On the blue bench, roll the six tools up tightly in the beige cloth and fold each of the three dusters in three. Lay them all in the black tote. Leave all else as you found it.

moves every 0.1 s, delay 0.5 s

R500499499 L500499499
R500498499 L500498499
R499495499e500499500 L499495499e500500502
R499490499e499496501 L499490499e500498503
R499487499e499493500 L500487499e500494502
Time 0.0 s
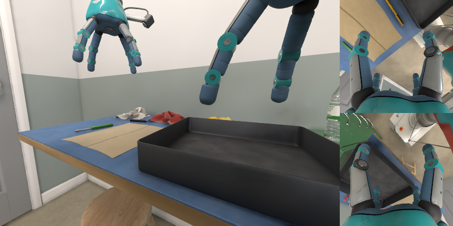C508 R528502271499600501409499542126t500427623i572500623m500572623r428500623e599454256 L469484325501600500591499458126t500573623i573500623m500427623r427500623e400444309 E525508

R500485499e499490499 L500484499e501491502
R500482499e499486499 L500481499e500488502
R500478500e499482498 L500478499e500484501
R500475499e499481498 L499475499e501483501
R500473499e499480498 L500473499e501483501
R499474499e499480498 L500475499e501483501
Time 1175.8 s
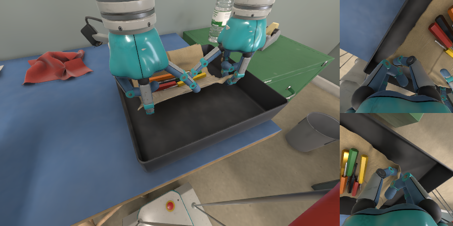C551 R537550315503600492512492401000t500495621i483500579m500508623r402500607e606485317 L489545292503600492474509596000t500500617i483500579m500488624r403500607e423493265 E474552

R506499489497499499500 L506498488497500499500
R506499489498499499500 L506498488498500499500
R506499488498500498500 L505499487498500499500
R506498488497500498500 L505499487497500499500
R506498488497499499500 L506498488497500499500
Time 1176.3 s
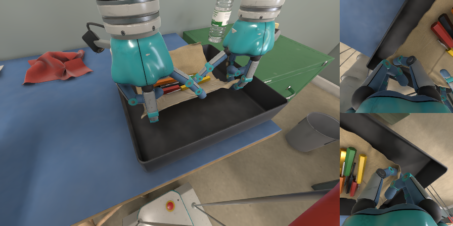C551 R539550310505599488513488402000t500495621i483500579m500508623r402500607e608484316 L492545287505599488475513596000t500500617i483500579m500488624r403500607e423495264 E474552

R506499489498499499500 L506498489497500498500
R506499488498500499500 L505498488
R505498488497500499500 L505498488498500499500
R505498488497499499500 L505499488497500499500
R506499489497499499500 L506499488497500499500
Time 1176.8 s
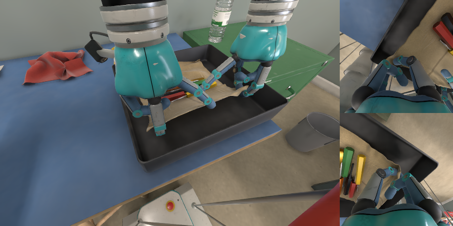C551 R542550304508598483514482403000t500495621i483500579m500508623r402500607e609484315 L495545280507598483475518595000t500500617i483500579m500488624r403500607e424497263 E474552

R506499490498500499500 L505499489498500499500
R505499491498500499500 L505498490498500499500
R504499492 L504498492498500499500e502506497
R503499494499500499500 L503499494
L501499496
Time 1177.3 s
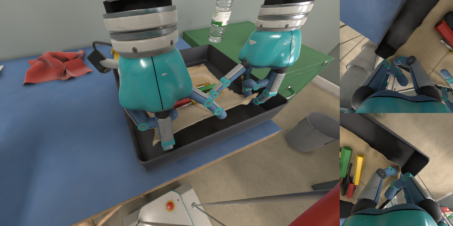C551 R545550297510597478514477404000t500495621i483500579m500508623r402500607e611485314 L498545273510597478475524594000t500500617i483500579m500488624r403500607e425499262 E474552

hold
Rm500492496
Rt500504497m500493496
R500498499m500494497
R499496501 L499496502
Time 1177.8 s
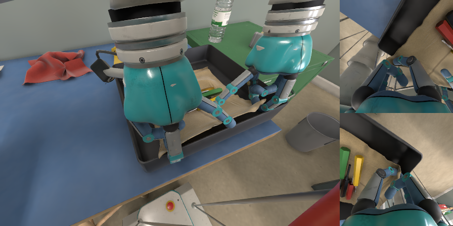C551 R547550294511596476514475404000t500495621i483500579m500508623r402500607e611485314 L499545270511596476476526593000t500500617i483500579m500488624r403500607e426501261 E474552

R498494503t500505497 L498494505500501500500
R497493506 L497492509500502499500
R496491508 L495490511500502499500
R496490509500501500500 L494489512500502500500
R496490509 L495488512500502500500
R496491509 L495489512
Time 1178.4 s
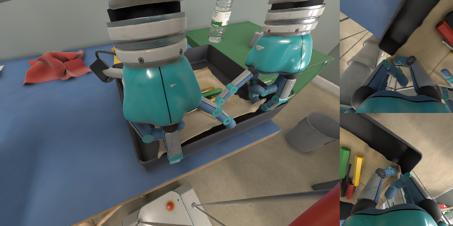C551 R546549295511596476514475404000t500495621i483500579m500508623r402500607e611485314 L499544271511596476476526593000t500500617i483500579m500488624r403500607e425500262 E474552

R495492509 L494490513501501500500
R495492510500501500500 L493492514501502500500
R495492510 L493493514
R495494510 L493493514500501499500
R495495510 L493494514500501499500
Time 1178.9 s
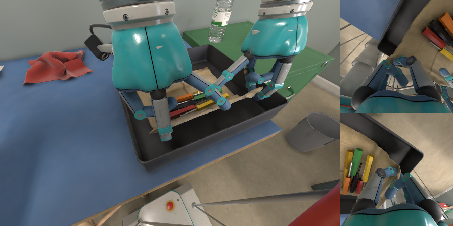C551 R544545300511596476513474404000t500495621i483500579m500508623r402500607e609482316 L496539278511596475480527594000t500500617i483500579m500488624r403500607e425496264 E474552

R494495511500501500500 L493496515501502500500
R494496511 L493497515
R495498511 L493499515500501500500
R495499511501501499500 L493500515500501500500
R494500511 L494501514501502499500
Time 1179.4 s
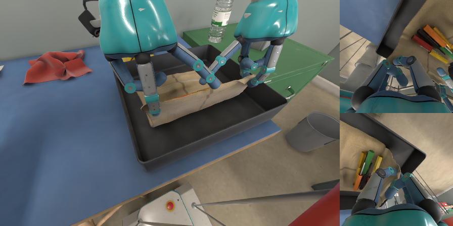C551 R541542306511596476512474404000t500495621i483500579m500508623r402500607e607481318 L492536287511596475482526595000t500500617i483500579m500488624r403500607e423492265 E474552

R494501511 L494502514
R495502511500501500500 L493504514500502500500
R495503511 L493505514500502500500
R495504510 L494507513501502500500
R495505509 L494508512
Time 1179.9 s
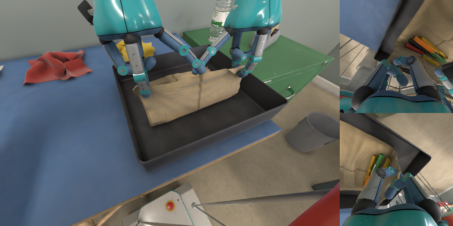C551 R538541312511596476510475404000t500495621i483500579m500508623r402500607e603481320 L489536295511596475485526595000t500500617i483500579m500488624r403500607e424489266 E474552

R496506509500501500500 L495509512501501500500
R496507508 L495510511500502500500
R496508507501501500500 L495510509500502499500
R497507506501501500500 L496509507501502499500
R498505504 L497507505
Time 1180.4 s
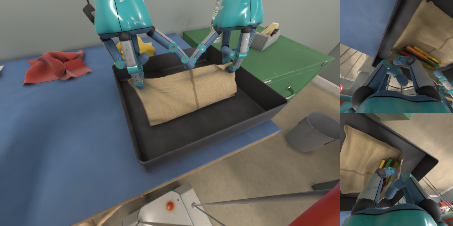C551 R535544319511596476509475404000t500495621i483500579m500508623r402500607e600483321 L485539302511596476489525596000t500500617i483500579m500488624r403500607e426489267 E474552

R499503502 L499504504
R500501501
L500499500
L500499499
hold
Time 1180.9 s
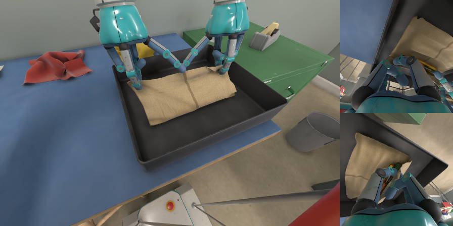C551 R533548323511596476508475403000t500495621i483500579m500508623r402500607e597485322 L482545308511596476492525597000t500500617i483500579m500488624r403500607e428489267 E474552

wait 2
R500500500 L500501500
R499501501 L499503502
R499502501 L499506503
R499503502 L499508504
R499504503 L499509504
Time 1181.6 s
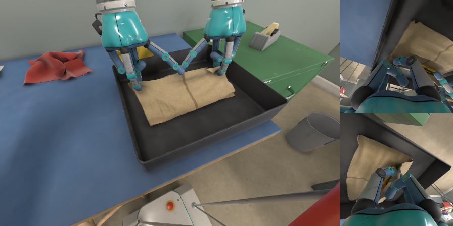C551 R533549324511597476508475403000t500495621i483500579m500508623r402500607e597486322 L482546309511596476492525597000t500500617i483500579m500488624r403500607e429490267 E474552

R499505503 L499509503
R499505502 L499510502
R499504501 L499510501
R499504501 L500509499
R499505501 L501509498
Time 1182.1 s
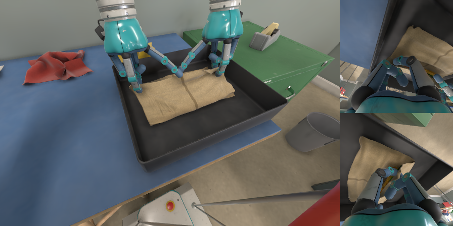C551 R533551325511596476508475403000t500495621i483500579m500508623r402500607e596487322 L481550311511596476492525596000t500500617i483500579m500488624r403500607e431491267 E474552

R500504501 L502508496
R500503501 L503507495
R500503500 L502504495
L502501496
hold
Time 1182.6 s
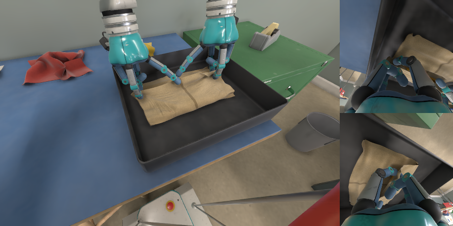C551 R532554326511596476508475403000t500495621i483500579m500508623r402500607e594488322 L481556311511596476492525597000t500500617i483500579m500488624r403500607e433493266 E474552

R500499499 L501499498
hold
hold
hold
Lt500507502
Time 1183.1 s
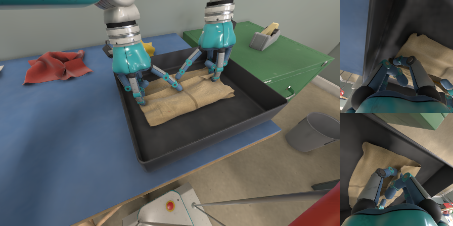C551 R532556327511597476508475403000t500495621i483500579m500508623r402500607e594489322 L482559309511596476492525597000t500500617i483500579m500488624r403500607e433495266 E474552

hold
Lt500507502
Lt500507501
Lt500507501
Lt500507501
Lt500507501
Lt500507501
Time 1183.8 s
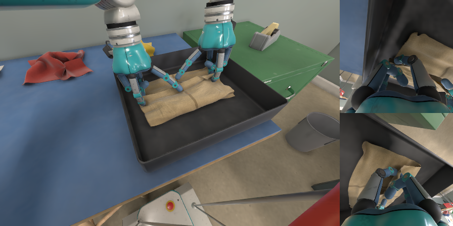C551 R532556327511597476508475403000t500495621i483500579m500508623r402500607e594489322 L482559309511596476492525597003t500505619i483500579m500489624r403500607e433495266 E474552

Lt500507500
Lt500507500
Lt500506500
Lt500504500
hold
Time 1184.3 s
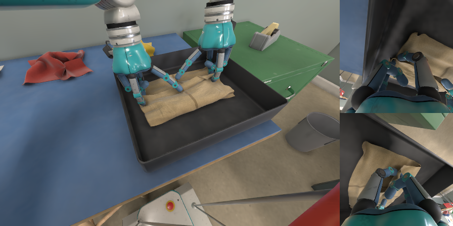C551 R532556327511597476508475403000t500495621i483500579m500508623r402500607e594489322 L482559309511596476492525597012t500515620i483500579m500489624r403500607e433495266 E474552

Rt500494502
Lt500503501
Rt500494501 Lt500503502
Rt500494501 Lt500504503
Rt500494501 Lt500505503
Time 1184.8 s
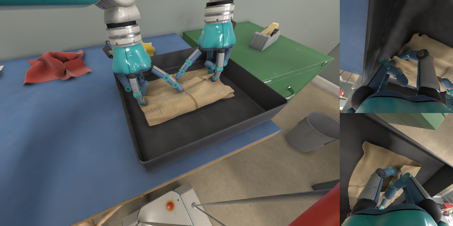C551 R532556327511597476508475403000t500495621i483500579m500508623r402500607e594489322 L482559309511596476492525597018t500520618i483500579m500489624r403500607e433495266 E474552

Rt500494501 Lt500506504
Rt500494501 Lt500507504
Rt500494500
Rt500494500
Rt500494500
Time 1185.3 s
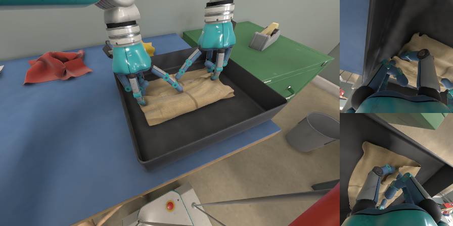C551 R532556327511597476508475403005t500485623i483500579m500503620r402500607e594489322 L482559309511596476492525597018t500520619i483500579m500489624r403500607e433495266 E474552

Rt500494500
Rt500494500
hold
Rt500499499
R500497502t500501499 L499499502
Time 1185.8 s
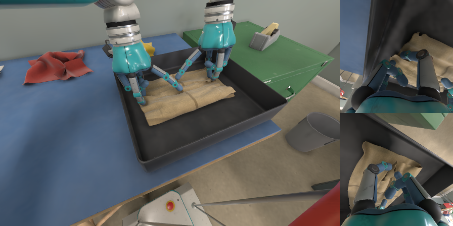C551 R532556327511597476508475403013t500477624i483500579m500502620r402500607e594489322 L482559309511596476492525597018t500520620i483500579m500489624r403500607e433495266 E474552

R499495505t500502499 L499496504
R497493507t500503499 L498493506
R496492509502500501500t500501500 L498490507502500501500
R497492510506500503500t500498501 L498489508505500503500t500503501
R498493509509500505500t500498501 L498489508508500504500
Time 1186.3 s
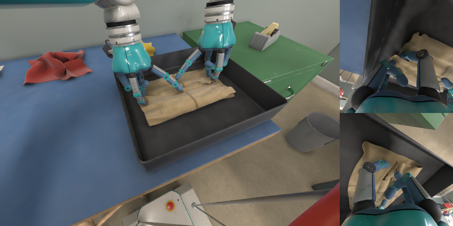C551 R532556327511597476508475403017t500472623i483500579m500502620r402500607e594489322 L482558310511596476492525597018t500521620i483500579m500489624r403500607e433494266 E474552

R498494509509499505500 L499489508509500504500t500501500e494497500
R497495510509499504500 L499491509509499504500
R497496510509500504500t500502499 L499493509508499504500
R498497509507500504500t500501499 L500495508508499504500
R499498507505499503500t500499500 L501496506506500503500
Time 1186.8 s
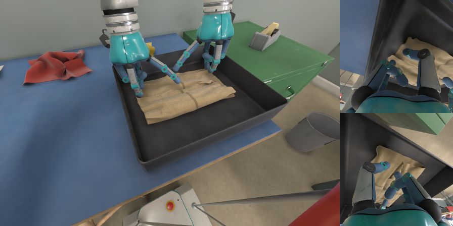C551 R530553332507598484509483402017t500472623i483500579m500502620r402500607e595487322 L481554314508598483491518598025t500528623i483500579m500489624r403500607e432491267 E474552

R499498505504499502500 L500497505504500502500
L500498503503500501500
hold
hold
Lm500496500
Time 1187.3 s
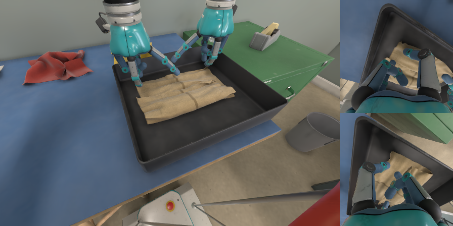C551 R529551338500600499511499401017t500473623i483500579m500502620r402500607e597486321 L480551319500600498489502599025t500528623i483500579m500489624r403500607e431489268 E474552

hold
Lm500496500
Lm500496500
Lm500496500
Lm500496500
Lm500496500
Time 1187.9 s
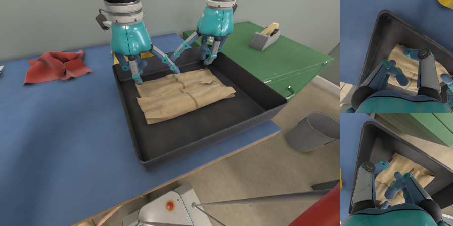C551 R529551339500600500511500401018t500472623i483500579m500502620r402500607e597486321 L480551320500600500489500599027t500528623i483500579m500488623r403500607e431489268 E474552

Lm500496499
Lm500496499
Lm500496499
Lm500494500
Lm500494501
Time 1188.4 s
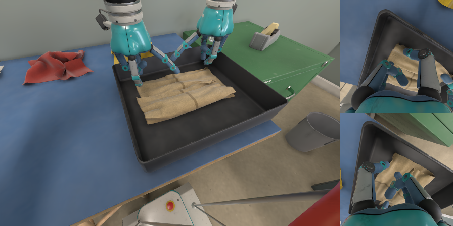C551 R529551339500600500511500401018t500472623i483500579m500502620r402500607e597486321 L480551320500600500489500599033t500528623i483500579m500482623r403500607e431489268 E474552

Rm500504501 Lm500495501
hold
Lm500498500
Rm500504500
hold
